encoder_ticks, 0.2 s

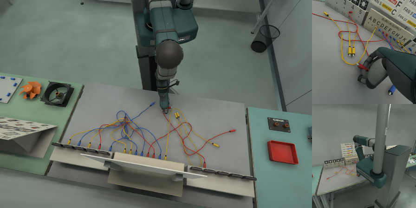R joints 4 80 132 -71 23, 376 5 -4, 10 23 -97, 93 -38 1, 1, tips 17 34 106, 19 56 108, 7 44 66. Torso joints 867. Base. Camera 790 -132 943, -44 6 -90, 17 98 -1
2094,2955,3550,1236,2309,1,17,34,106,19,56,108,7,44,66,867,0,0,2048

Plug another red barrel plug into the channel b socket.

2093,3000,3540,1155,2464,0,18,37,104,20,52,106,7,44,65,867,0,0,2048
